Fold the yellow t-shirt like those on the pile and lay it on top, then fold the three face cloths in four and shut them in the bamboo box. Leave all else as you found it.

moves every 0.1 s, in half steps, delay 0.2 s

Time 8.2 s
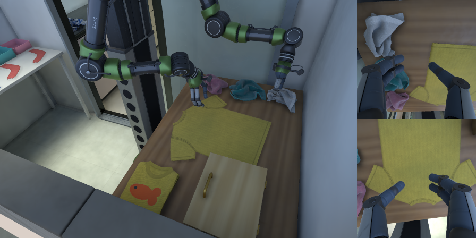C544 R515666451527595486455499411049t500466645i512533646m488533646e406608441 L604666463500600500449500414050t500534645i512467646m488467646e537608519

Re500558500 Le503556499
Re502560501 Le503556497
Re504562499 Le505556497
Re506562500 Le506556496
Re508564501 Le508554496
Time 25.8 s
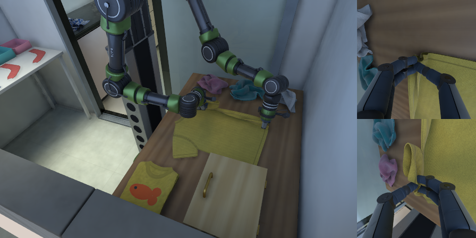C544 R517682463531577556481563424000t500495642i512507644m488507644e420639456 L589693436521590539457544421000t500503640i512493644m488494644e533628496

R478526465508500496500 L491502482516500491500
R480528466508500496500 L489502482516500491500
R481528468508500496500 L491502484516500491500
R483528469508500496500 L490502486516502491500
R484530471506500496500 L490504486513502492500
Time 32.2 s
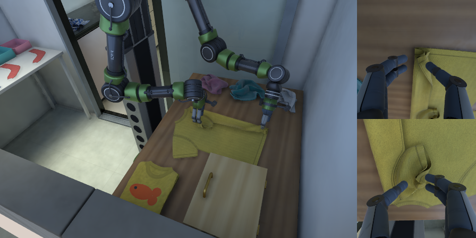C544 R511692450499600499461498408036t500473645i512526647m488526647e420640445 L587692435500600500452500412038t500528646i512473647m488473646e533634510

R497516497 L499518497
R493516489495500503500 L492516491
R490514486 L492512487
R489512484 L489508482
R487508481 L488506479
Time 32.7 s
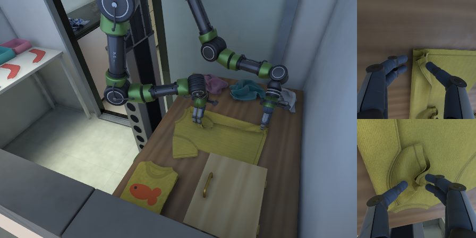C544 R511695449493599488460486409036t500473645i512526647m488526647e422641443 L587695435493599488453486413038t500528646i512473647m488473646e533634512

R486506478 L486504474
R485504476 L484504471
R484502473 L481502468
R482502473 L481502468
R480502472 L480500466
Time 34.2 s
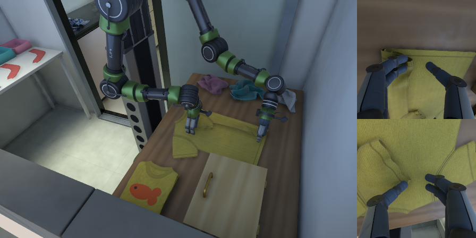C544 R502697434493599488461486409036t500473645i512526647m488526647e417639453 L578696417493599488453486413038t500528646i512473647m488473647e533630502

R481504475 L484502471
R481504475 L484502471
R483502475 L484502473
R485498476 L485498476
R487492477 L485490476
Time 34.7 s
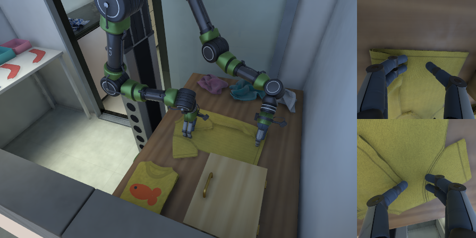C544 R498697429493599488461486409036t500473645i512526647m488526647e417638457 L575697411493599488453486413038t500528646i512473647m488473646e533629499

R486484478 L484482478
R488474479 L484474480
R487466481 L485468482
R489462482 L487464483
R492472487 L489472488
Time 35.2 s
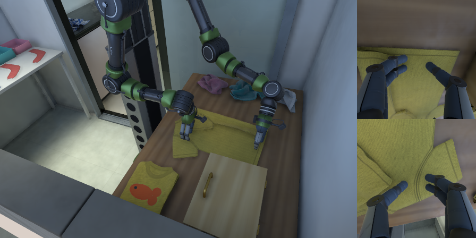C544 R496694424493599488461486409036t500473645i512526647m488526647e419638460 L572694406493599488453486413038t500528646i512473647m488473646e533628496

hold
hold
hold
hold
R499500502 B500499500
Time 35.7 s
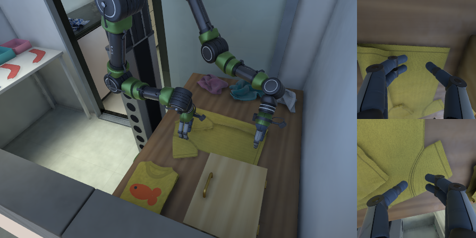C544 R494690422493599488461486409036t500473645i512526647m488526647e420638461 L571689404493599488453486413038t500528646i512473647m488473646e532628496

B500491500
B500477500
B500464500
B500460500
R494504494 B500467500
B500483500
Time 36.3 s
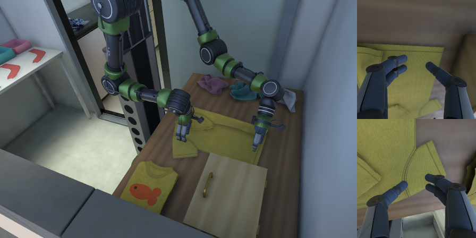C544 R490690413493599487461486409036t500473645i512526647m488526647e414638450 L566689396493599487453486413038t500528646i512473647m488473647e526628485

hold
hold
hold
hold
hold
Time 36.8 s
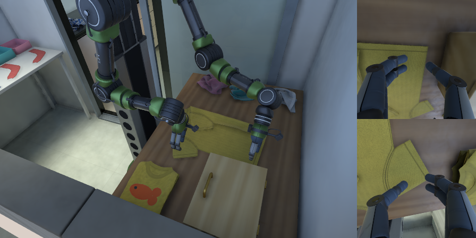C544 R487690408493599487461486409036t500473645i512526647m488526647e412638446 L563689391493599487453486413038t500528646i512473647m488473647e524628482

hold
hold
hold
hold
hold
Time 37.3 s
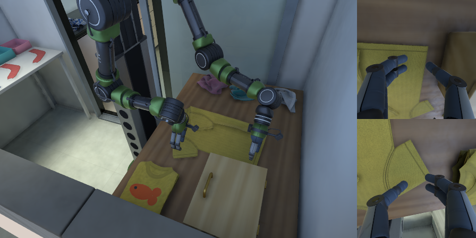C544 R486690407493599488461486409036t500473645i512526647m488526647e412638446 L563689390493599488453486413038t500528646i512473647m488473647e524628481

hold
R498506499t500501500i500499500m500499500 L497508495503500499500t500498500i500502500m500501500
R497512497503502499500m500499500 L496512492505500497500t500495499i500504499m500504499
R496516494503504497500t500504499i500496499m500497499 L496516488506500496500t500498500i500502500m500501500
R494518494505504497500t500502500i500498500m500498500 L496518488508500496500t500494498i500505499m500505499
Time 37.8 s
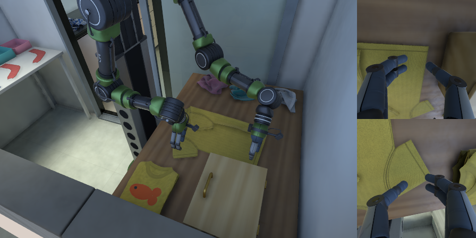C544 R486690407493599488461486409035t500473645i512525647m488526647e412638447 L563690390493599488453486413036t500527646i512474647m488473646e524627480

R494518494505504497500t500503499i500497499m500497499 L498520487508500496500t500499500i500501500m500501500
R495518496505502497500t500501500i500499500m500498500 L496520488508500496500t500495499i500504499m500504499
R497516497503504497500t500503500i500498500 L497520491508500494500t500501500i500500501m500499500
R497516497503504497500t500501501m500498501 L497518491506500494500t500496499i500504499m500503499
R497516497503504497500t500503500i500497500m500498500 L497516491506500494500t500500501i500501501m500501501
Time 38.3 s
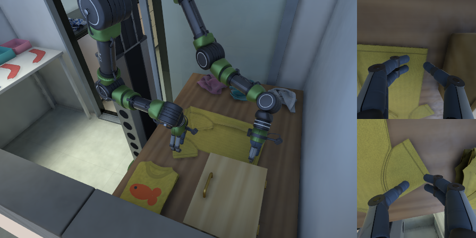C544 R486693406495599491458490410029t500477645i512522646m488522646e414638448 L562693387496600493452492412027t500522644i512478646m488477646e525624476

R497518497503502497500t500501500i500498500m500498500 L498516493508500496500t500498500i500502499m500501500
R496518499505502497500t500503499i500498499 L497516495508500496500t500492498i500507498m500506499
R496516499503502497500t500500501i500500501 L499516496508500496500t500501500i500501500m500500501
R498516499503502497500 L499516497t500495498i500504499m500504499
R497516501t500499500i500501500 L499516497t500503502i500498501m500500501
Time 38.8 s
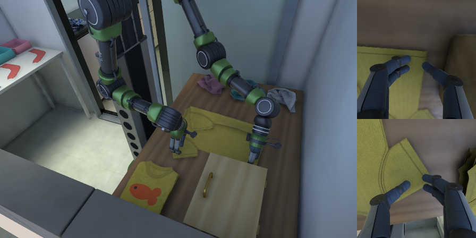C544 R485696405496600494456493410023t500480645i512519646m488520646e415638450 L562696386499600498452498412018t500517644i512483645m488481645e526621473

R499516502 L498514499t500499500i500501500m500502499
R499516502 L499514502t500495499i500504499m500504499
R500516500 L499514502t500502501i500498501m500500501
R500514500 L499514502
L500510500
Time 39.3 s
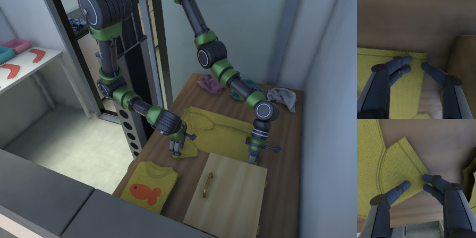C544 R485699405498600495456494411024t500479645i512520646m488520646e415638450 L562699385500600500452500412014t500515644i512485645m488483645e526620471

R499506502t500501500i500499500m500499500
Rt500505499i500496499m500496499 Lm500499500
Rt500506499i500495499m500495499
R498506499 Li500498501m500498500
Rt500502500i500498500 Lm500498501
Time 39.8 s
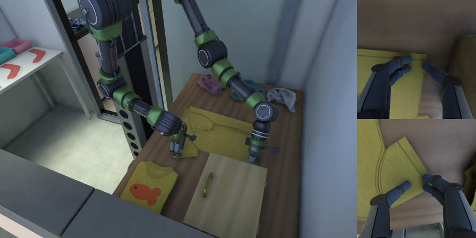C544 R485700405498600495456495411020t500482644i512519646m488518646e415638450 L562700385500600500452500412020t500519645i512482646m488482646e527619470

Rm500499500 Li500497501
R499504502t500499501 Li500499500m500499500
R501504504m500500501 L501504504t500496498i500503499m500503499
R502504507t500501500i500499500m500499500 L502504507t500491497i500507498m500506498
R503504509t500505499i500496499m500496499 L504504508t500485494i500511496m500511496
R503504509t500509497i500492498m500491497 L503504509t500480491i500515494m500515494
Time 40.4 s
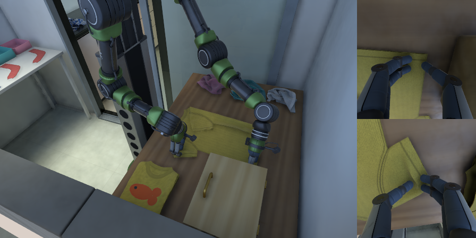C544 R486700406498600495456495411013t500486644i512516646m488516646e415638450 L562700385500600500452500412015t500516644i512485645m488484645e527620471

R503504509t500512495i500489496m500489496 L503502509i500513495m500513495
R503504509t500514493i500487495m500488495 L503502509t500489495i500510497m500510497
R502502511t500510496i500491497m500491497 L503502509t500491497
R502502511t500511495i500491497m500490496 L504502508t500490496i500510497m500510497
R504502512i500491497m500489496 L504502508t500489495i500511496m500510496
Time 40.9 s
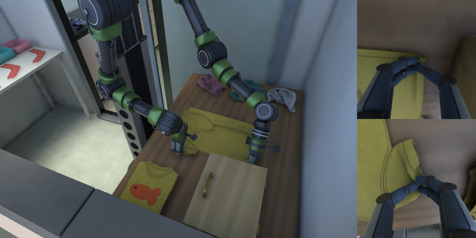C544 R486701407498600495456494411000t500495640i512507643m488508643e414638449 L563700387500600500452500412000t500504640i512494643m488493643e527621472

R505502510t500513493i500489495m500487495 L503502509t500488494i500512495m500511495
R505502510t500514493i500489495 L503502509t500487493m500512495
R503502509i500488495 L503502509i500512494
Rm500487494
Rt500515492m500486494
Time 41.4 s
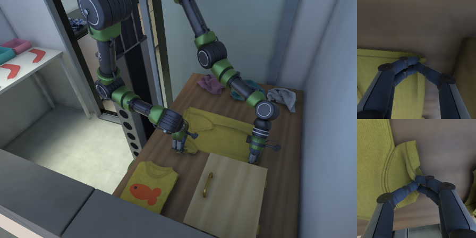C544 R487700409498600495456494411000t500495641i512506644m488507644e413638449 L563700388500600500452500412000t500503640i512495644m488494643e526621473

Lt500486493
Ri500488494
R499502502
Li500513494m500512494
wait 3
R501492504497500501500 L499500502m500513494
R500482506 L499498502497500501500
R503474509495500503500 L499496502
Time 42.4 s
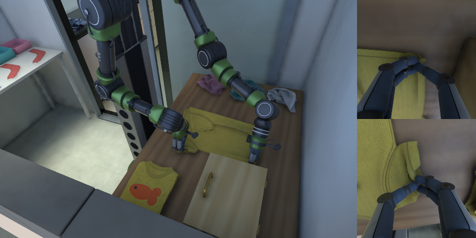C544 R487700409497600495456494411000t500495641i512506644m488507644e412638448 L564700389500600500452500412000t500503641i512495644m488494644e526622473

R504470512495500503500 L499496502496500501500t500486492
R506468513494500504500 L499494502496500501500
R506466515494500504500 L499494502495500503500
R509464518495500503500 L501494503495500503500i500514494
R511464523495500503500 L501494503495500503500
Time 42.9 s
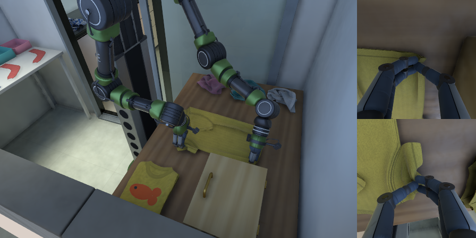C544 R488694411495600491456490411000t500495641i512505644m488507644e410638446 L564699389499600498452498412000t500503641i512495644m488495644e526623475

R514462528495500503500 L503492503495500503500
R515462530495500503500 L503492505495500503500t500486492
R516462533493500502500 L503492505494500504500m500513494
R518466535495500503500 L502492507494500504500
R517470537495500503500 L502492507492500504500
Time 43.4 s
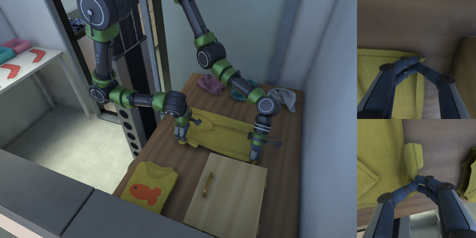C544 R491687416493599488456486411000t500495641i512505644m488507644e408638441 L564698389497600494452494412000t500503641i512495645m488495644e526624477

R517474537495500503500 L504492508492500504500t500485492i500514493
R517478537 L503494509492500504500
R519480538497500501500 L505492510492500504500
R521484539497500501500 L505494510492500504500m500512494
R521488539497500503500 L505492510492500504500
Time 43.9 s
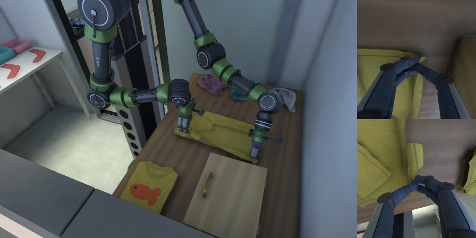C544 R494682423492598484456482412000t500495641i512505644m488507644e408639435 L565696390494599490453488413000t500500640i512497644m488496644e526626480

R522494541 L507492511492500504500
R521496543495500503500 L506492513492500504500
R524498546 L506492513492500504500
R524500548496500501500 L506492515492500504500
R526500549 L506494515492500504500
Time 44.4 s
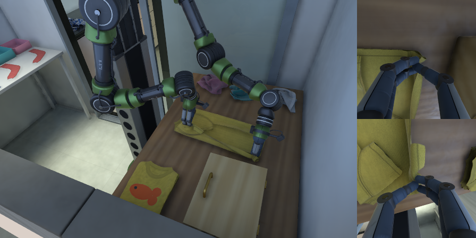C544 R499680430490598482457479412000t500495641i512505644m488507644e412640429 L566694392492598485453483413000t500500640i512497644m488496644e526628483

R524502546497500501500 L508496515492500506500
R523504546 L508496515492500504500
R523506544497500501500 L508498515492500504500
R520512541 L508500515492500504500
R521516539 L509500516492500504500
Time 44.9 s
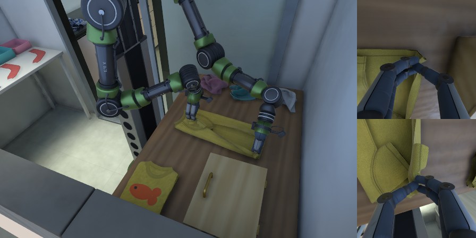C544 R504680439489597480457477413000t500495641i512505644m488507644e419642425 L568693395489597480453477415000t500500640i512497644m488496644e526629486

R519520538 L509500516492500504500
R519524538499500502500 L509500518492500504500
R518526535 L507500517492500504500
R516528535 L509502518492500504500
R514528532498500499500 L508502515
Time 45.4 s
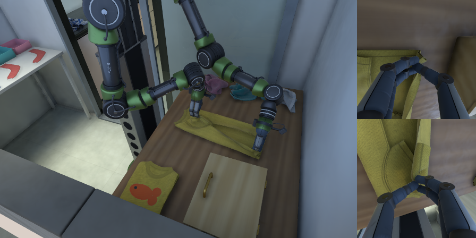C544 R508683446488597479457476413000t500495641i512505644m488507644e424643424 L569693398487596475454472416000t500500640i512497644m488496644e527630489

R515528530498500499500 L508504515495500503500
R514530528 L506508515497500503500
R512532527 L506510515497500503500
R513534525498500499500 L506512515497500503500
R511534523497500501500 L506512515
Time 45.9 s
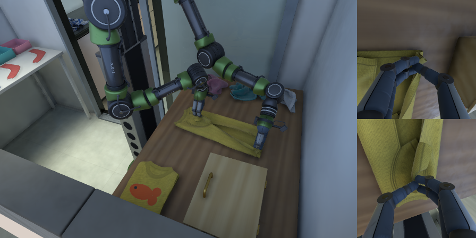C544 R511689452488597478457475413000t500495641i512505644m488507644e428644424 L571693400485595472455468417000t500500640i512497644m488496644e527631490

R507526517 L505508510496500501500
hold
hold
R499504502 L499502502500500500500
hold
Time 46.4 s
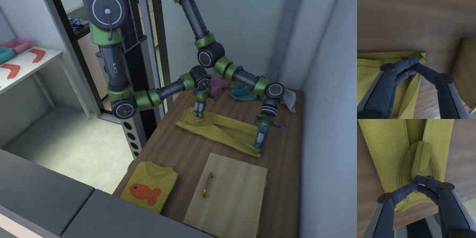C544 R512693455487596477457473414000t500495641i512506644m488507644e430644424 L572695402484594470455466418000t500500640i512497644m488496644e528631492

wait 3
R496506499503500499500 L499504502503500499500
R494510494 L501506503505500497500
R490514492505500497500 L501508503506500496500
R491514490505500497500 L501508503508500496500
R492512493506500496500 L501508503508500496500
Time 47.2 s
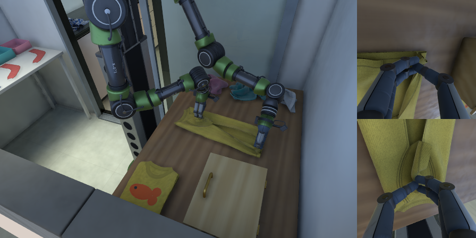C544 R512694454488597478457475413000t500495641i512505644m488507644e429644424 L572695402485595472455468417000t500500640i512497644m488496644e528631491

R493508496506500496500t500513493i500489495m500487494 L501506503508500496500
R495506496506500496500t500508497i500493498m500492497 L499504502508500494500t500493497i500508496m500508497
R496504499508500496500t500506497i500495498m500493497 L499502502509500492500t500505502i500497500m500497500
R498504499508500496500t500503499i500498499m500496499 L498500499511500493500t500514505i500490502m500490502
R498502499508500496500t500495502i500505501m500503501 L498500499511500493500i500491502m500491502
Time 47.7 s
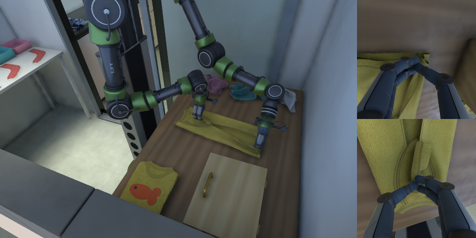C544 R511696453490598482456480412000t500495642i512506644m488507645e426643424 L573696403487596477454474415000t500502641i512496644m488496644e528631490

R498502499508500496500t500488504i500511503m500509502 L498498499511500493500t500513503i500489502m500490502
R498500499508500496500 L498498499513500494500i500494501
R498500499508500494500t500489502i500510501m500510501 L496496499513500494500t500506501i500493501m500494501
R498498499508500494500t500495500i500504500m500505500 L497496497515500492500t500505500m500495500
R496496499511500493500t500494500i500506500m500506500 L495494496516500491500t500505500i500495500m500495500
